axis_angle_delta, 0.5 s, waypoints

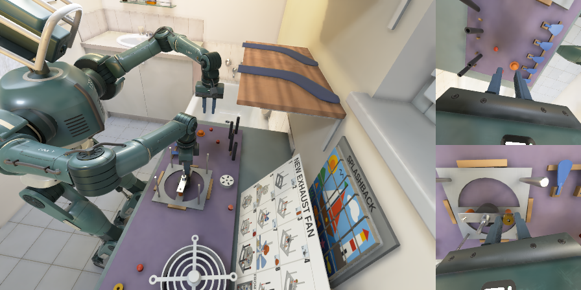R 467 -6 69, 0 0 -100, -21 98 0, 27. L 504 228 189, 0 1 -100, -99 -10 0, 26. Base. Camera 622 -532 675, -6 75 -66, 99 15 7

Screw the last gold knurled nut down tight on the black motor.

right position: 0.1 0.0 1.0; rotation: 0.00 0.00 -1.00 0.5; gripper: 3.1
left position: 0.0 0.0 0.0
